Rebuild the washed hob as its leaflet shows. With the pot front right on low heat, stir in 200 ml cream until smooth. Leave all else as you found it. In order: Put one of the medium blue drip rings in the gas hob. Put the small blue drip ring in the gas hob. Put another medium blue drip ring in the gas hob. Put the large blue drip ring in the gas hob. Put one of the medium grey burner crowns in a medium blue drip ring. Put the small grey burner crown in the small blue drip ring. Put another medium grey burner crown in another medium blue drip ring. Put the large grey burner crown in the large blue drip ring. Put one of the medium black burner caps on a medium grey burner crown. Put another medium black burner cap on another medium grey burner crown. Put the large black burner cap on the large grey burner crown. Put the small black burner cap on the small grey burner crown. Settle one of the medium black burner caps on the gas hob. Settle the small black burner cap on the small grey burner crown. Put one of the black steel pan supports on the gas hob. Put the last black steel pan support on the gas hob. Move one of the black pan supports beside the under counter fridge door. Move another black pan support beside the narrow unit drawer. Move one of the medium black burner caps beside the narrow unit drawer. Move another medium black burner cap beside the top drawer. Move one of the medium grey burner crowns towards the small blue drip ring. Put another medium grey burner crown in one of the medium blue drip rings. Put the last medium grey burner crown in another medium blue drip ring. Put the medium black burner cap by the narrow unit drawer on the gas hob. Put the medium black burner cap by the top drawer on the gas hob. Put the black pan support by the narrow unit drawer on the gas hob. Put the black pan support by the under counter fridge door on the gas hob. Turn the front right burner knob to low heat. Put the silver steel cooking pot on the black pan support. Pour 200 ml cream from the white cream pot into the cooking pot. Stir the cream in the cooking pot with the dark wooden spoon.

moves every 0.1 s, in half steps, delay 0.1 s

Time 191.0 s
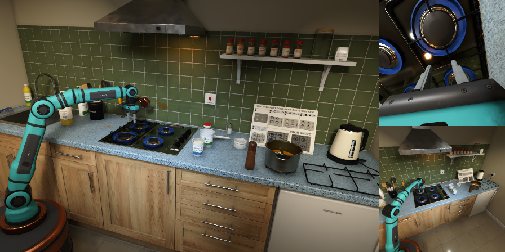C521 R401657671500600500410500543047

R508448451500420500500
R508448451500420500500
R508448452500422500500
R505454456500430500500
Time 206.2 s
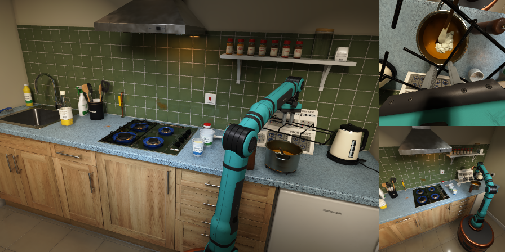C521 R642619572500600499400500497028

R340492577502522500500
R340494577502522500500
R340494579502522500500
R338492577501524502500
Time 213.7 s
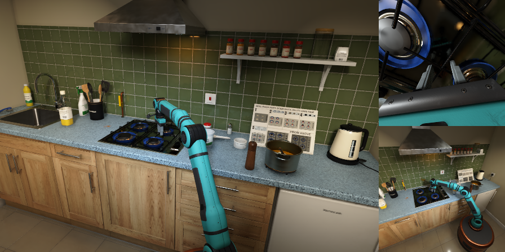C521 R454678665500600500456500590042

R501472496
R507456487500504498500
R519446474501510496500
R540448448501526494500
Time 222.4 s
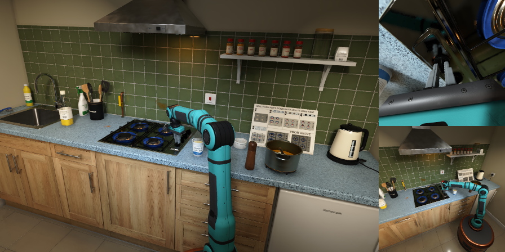C521 R489675623512598513426499568014

R500500494498546500500
R500500494498546500500
R500500494498546501500
R499500496498546501500
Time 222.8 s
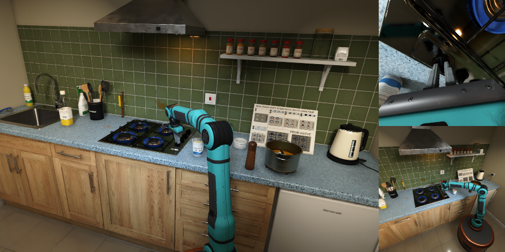C521 R489675623515598510446500584014

R501500496498546501500
R501500496498546500500
R501500496500548500500
R501500496500548500500
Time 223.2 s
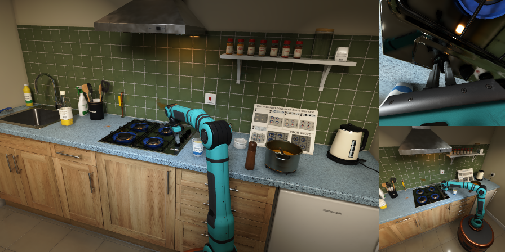C521 R489675623516599505468500595014

R499500496500546500500
R499500498500546500500
R500500498500546500500
R500500498500546500500
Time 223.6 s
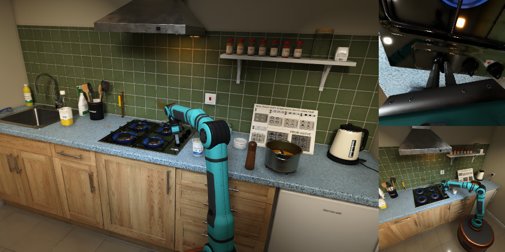C521 R489675623517598501493500600013

R500500498500546500500
R500500498500546500500
R500500498500546500500
R500500498500544500500
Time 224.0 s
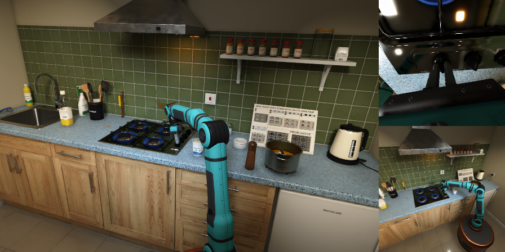C521 R488675623517598497518500598013

R500500498500534500500
R500500498500520500519
hold
hold
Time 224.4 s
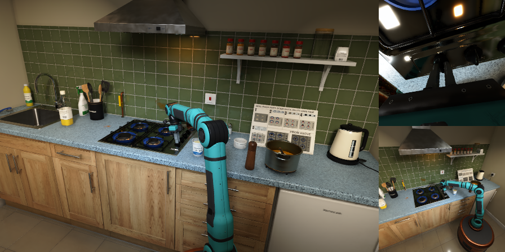C521 R489675623516598493536500593013

R501498496
hold
hold
R498484500
R493470502500500502500
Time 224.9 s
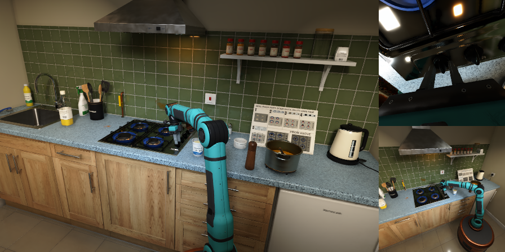C521 R489675623516598493538500593032

R484454513500494502500
R472448528499484504500
R451450556500466506500
R432460582499452510500
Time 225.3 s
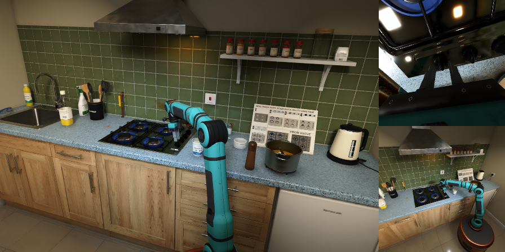C521 R487670625515599493535501594032

R416466605500438515500
R407468617500430516514
R402468620500428516500
R402468620502428517500
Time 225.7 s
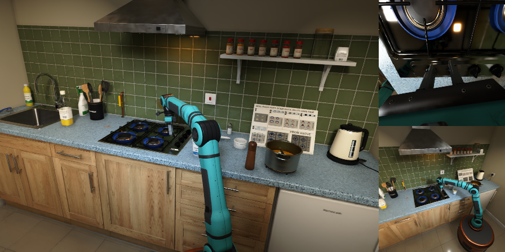C521 R475664640510599497506503600042

R411472607502434515500
R425474594503442513500
R443480570501456511500
R459486549500470508500
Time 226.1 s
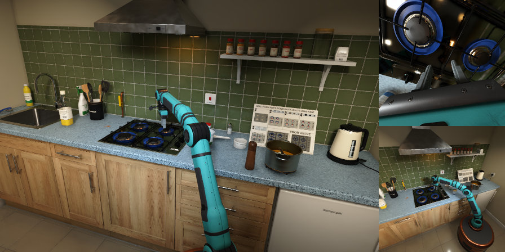C521 R460659658503600499468502595046

R477490527501484504500
R489494512501492502500
hold
hold
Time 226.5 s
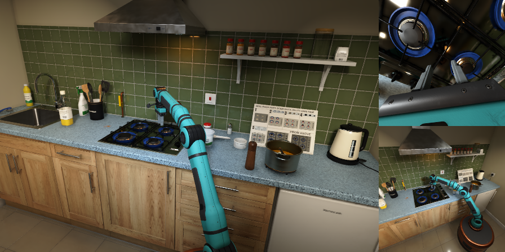C521 R455658665500600499456501590046

hold
R499508498
R499524498
R497550497
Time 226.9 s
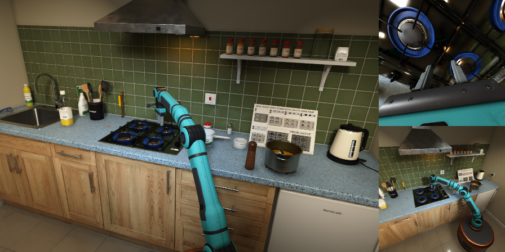C521 R454659665500600500455500589046

R497570497
R497578497
R499574496
R499560496
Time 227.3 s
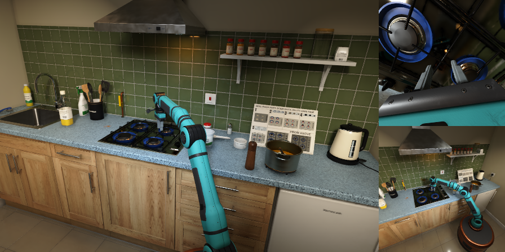C521 R454670665500600499455500589046

R501546496
R500528498
hold
hold
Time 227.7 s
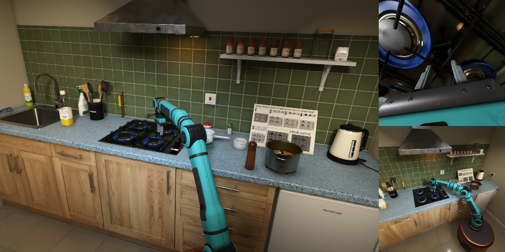C521 R454677665500600500455500589046

hold
R501498496502500500460
R501496496502500500460
R501496496500500500460
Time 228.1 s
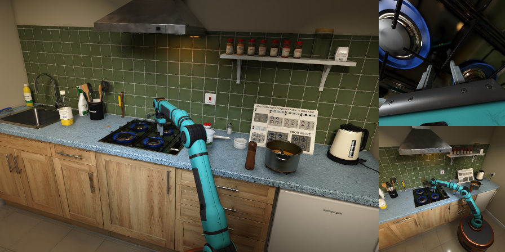C521 R454678665500600500455500589030

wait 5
R499494498
hold
hold
R505484495
R514472493
R521448489
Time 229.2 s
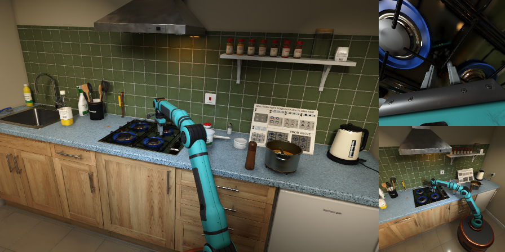C521 R454678665500600500455500589028

R524428487
R527408484502498500500
R529398483502494500500
R543386476502490500500
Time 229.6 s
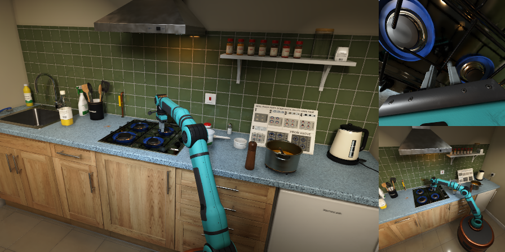C521 R457670664500600499455500589028

R555374469502484500500
R571362462502482500500
R582352455502478500500
R598358446500478500500
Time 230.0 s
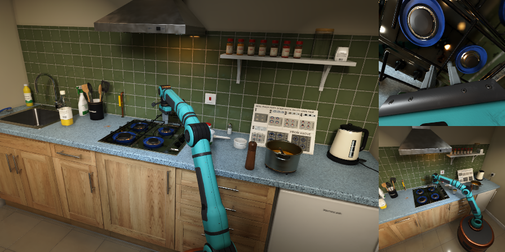C521 R465651660499600500448500585028

R612372440500476500500
R629396431502476499500
R643420425502476499500
R652448419502478499500
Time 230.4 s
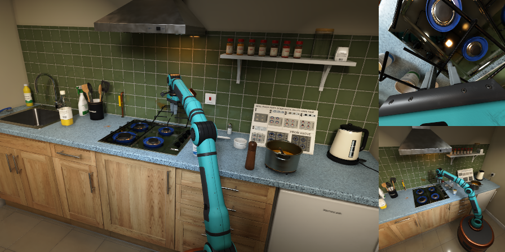C521 R482631651499600499436500577028

R657470416500478500500
R660486414500478500500
R660492413500478500500
R660494413500480498500
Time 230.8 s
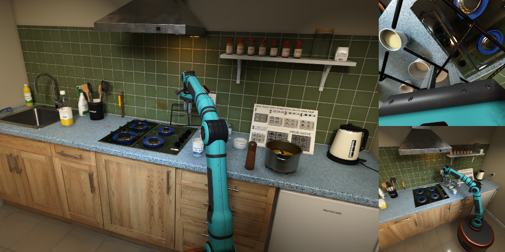C521 R507625639499600500426499567028

R662494413500480498500
R662494415500480498500
R662494415500478498500
R660494414500480498500
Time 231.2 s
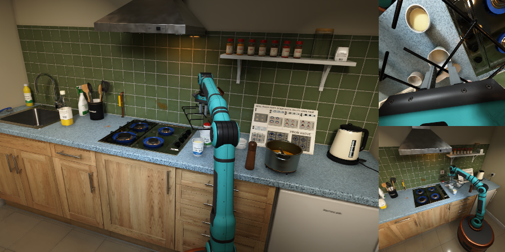C521 R532625625499600500417499556028

R660494414500480498500
R655496417500480500500
R648496422500482500500
R629496431500484498500
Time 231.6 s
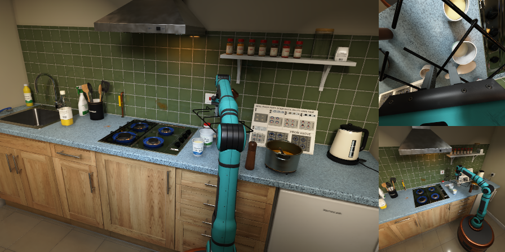C521 R558625612499600500411499545028

R605496442500488498500
R569494462
hold
R515494491
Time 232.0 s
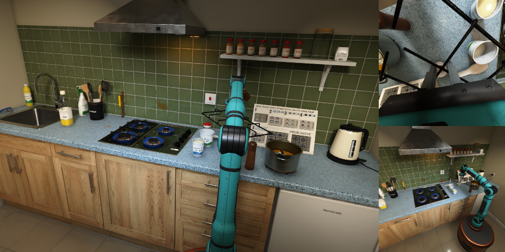C521 R576625602499600500407499537028

hold
hold
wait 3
R500496498
hold
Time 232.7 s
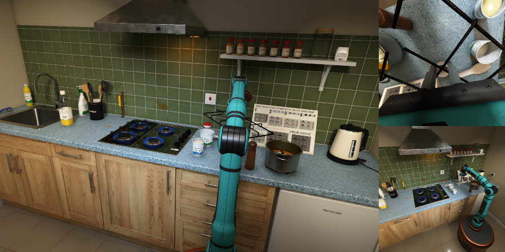C521 R578625602500600500407499537028

hold
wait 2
R510494492500498500500
R520494486500496500500
R530494481500494500500
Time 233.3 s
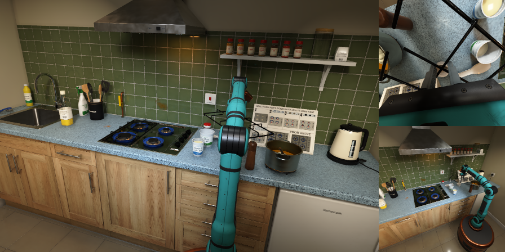C521 R578626602500600500407500537028

R534492478
R551492470500494500500
R569492462500492500500
R600494447500486498500
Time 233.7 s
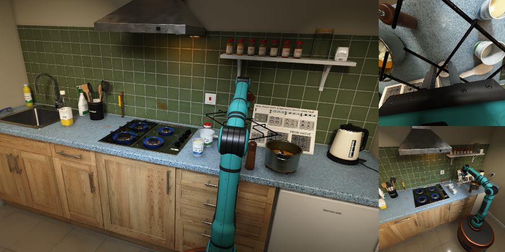C521 R583626599499600500406499534028

R622494434500484498500
R641494424500480498500
R651494418500480500500
R657494416500480500500
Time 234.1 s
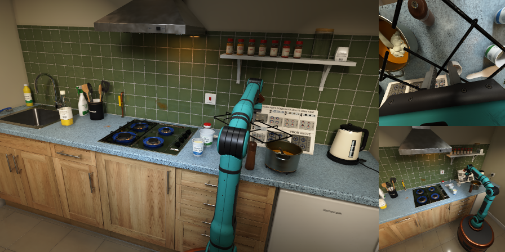C521 R601626590499600500403499524028

R660494414500480498500
R660494413499480498500
R660494413499480498500
R660494414499480498500
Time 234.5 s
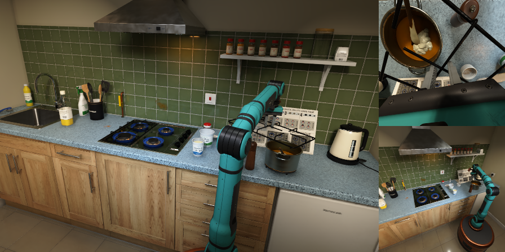C521 R626626577499600501401499511028

R662494415500480500500
R662494415500480498500
R660494414500480498500
R660496414499480498500
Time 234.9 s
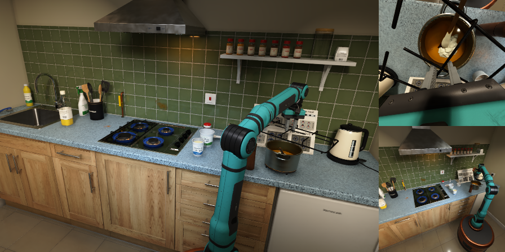C521 R652626564499600501400499498028

R660494414498478500500
R660496414498478500500
R659502416498478500500
R655516417499478498500
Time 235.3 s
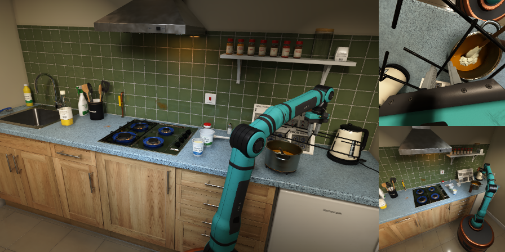C521 R678626550499600501401499484028

R650536420499478498500
R641564424500478498500
R629588431500478500500
R612608440500478500500
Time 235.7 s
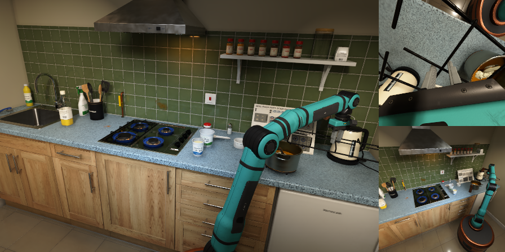C521 R702631537500600500405500470028

R596614448498480500500
R577608457498484500500
R558592467500488500500
R541574477499492498500
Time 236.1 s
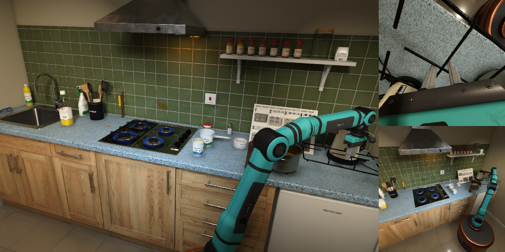C521 R719649529498600501409499459028

R517548490
R505524497
R500510498
hold
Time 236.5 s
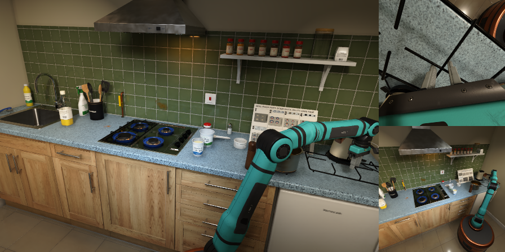C521 R725661526499600500410499456028

hold
hold
hold
R496492501500498498500
R496496501
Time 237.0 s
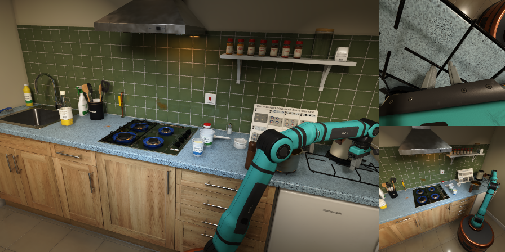C521 R725661526499600500410499456028

R496504501
R496518499
R498534500
R498546500
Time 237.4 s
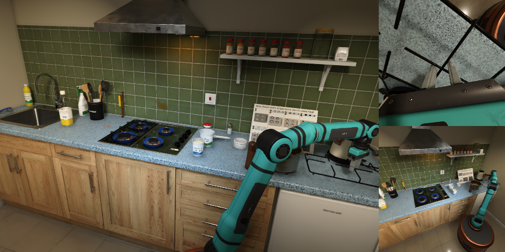C521 R725664526500600500411500455028

R496550499
R496546499
R496538499
R496530499
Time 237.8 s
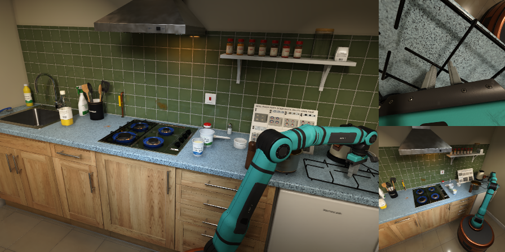C521 R725673526500600500411500455028

R496524499
R496516499500502502500
hold
R498506500500502502514
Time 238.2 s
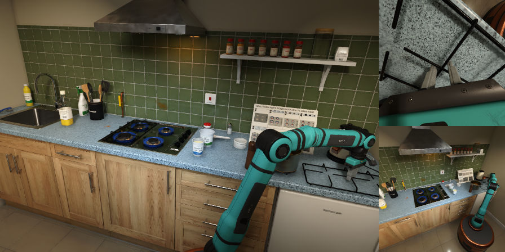C521 R725677526501600500411501455028

hold
R498506500500500502500
hold
hold
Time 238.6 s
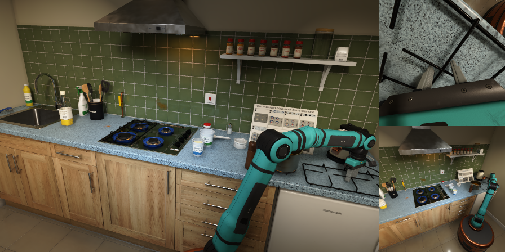C521 R725678526500600500411500455042

hold
hold
hold
R495496503
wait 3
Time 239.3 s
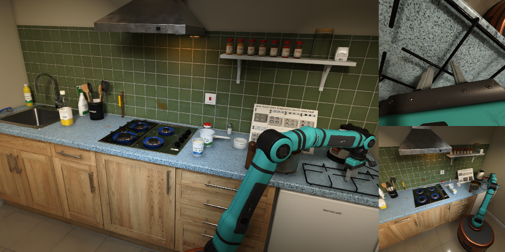C521 R724678526500600500411500455042

hold
R496482499
R496466501
R488444505
R478430513
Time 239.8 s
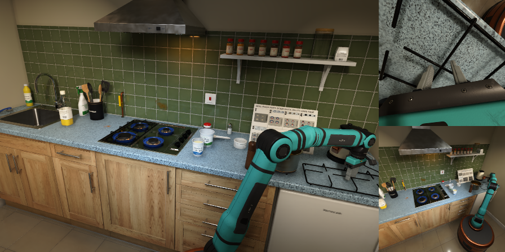C521 R724675526500600500411500455042

R455418530
R432410547
R407402565
R390398577500500500504
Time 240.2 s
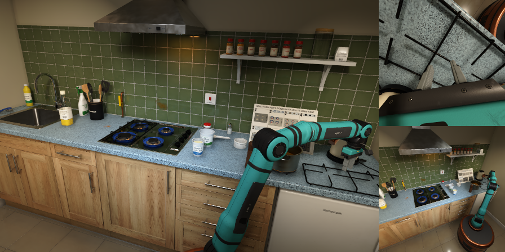C521 R717663531500600500411500455042

R377402587
R370414591
R364430596
R360448599
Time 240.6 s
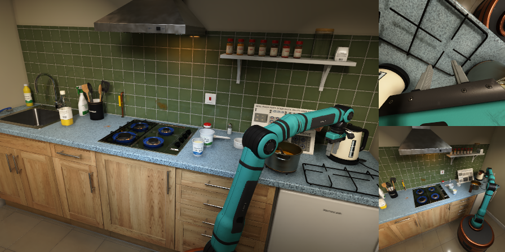C521 R699648545500600500411500455046

R355466602
R352480605
R352490605
R351496607
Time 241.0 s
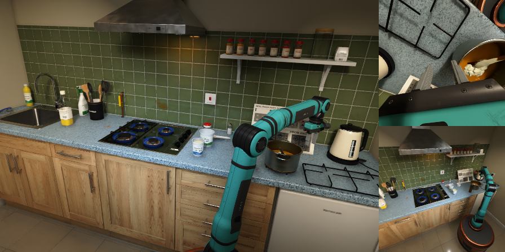C521 R676642561500600499411500455046

R352498605
R350498604
R350498604
R354500603
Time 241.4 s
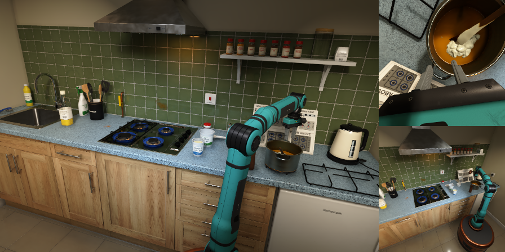C521 R652642578500600499411500455046

R369510593
R392520578
R425532551
R458536529
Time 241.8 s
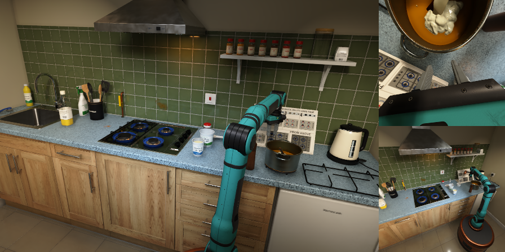C521 R632644593500600499411500455046

R483528510
hold
hold
hold
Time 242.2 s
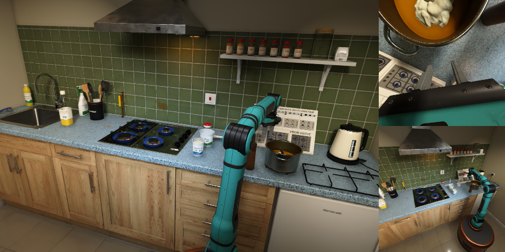C521 R629648596500600500411500455046

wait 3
R500498498
hold
hold
B499502500
B498507500
R499498498 B495514500
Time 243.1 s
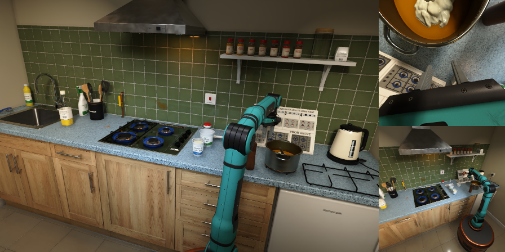C521 R629648596500600500411500455046

B492523500
B489531500
B487538500
B484544500
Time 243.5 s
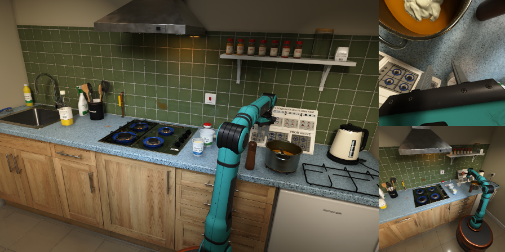C521 R621648598499600500411499455046

B482550500
B480556500
B479560500
B477564500
